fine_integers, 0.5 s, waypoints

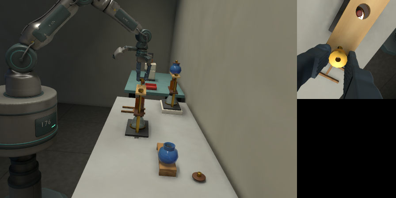R 481 404 283, 0 0 -100, -84 -54 0, 28. Base. Camera 886 -836 557, -25 92 -29, 95 29 10
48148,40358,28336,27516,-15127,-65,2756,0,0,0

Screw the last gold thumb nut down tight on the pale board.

48399,39946,27536,27518,-15124,-48,1631,9,-10,0
